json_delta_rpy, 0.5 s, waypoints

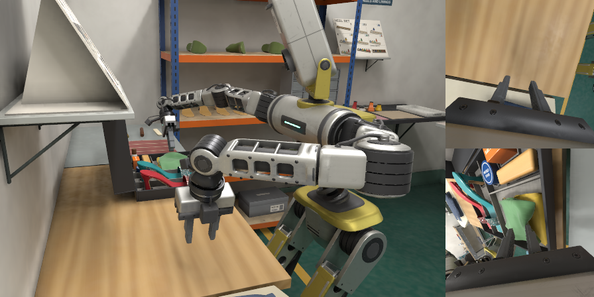R 289 -594 75, 8 66 -75, -8 -74 -66, 23. L 460 184 122, -3 -29 -96, -99 11 0, 41. Base. Camera 710 824 531, -40 -87 -30, -91 41 2

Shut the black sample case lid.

{"right": {"position": {"x": 51.3, "y": 29.5, "z": 88.1}, "rotation": {"roll": -10.7, "pitch": -4.2, "yaw": -3.1}, "grip": 0.34}, "left": {"position": {"x": 0.0, "y": 0.1, "z": 0.0}}, "base": {"forward": 0.1, "left": 0.0, "turn_left": 0.0}}
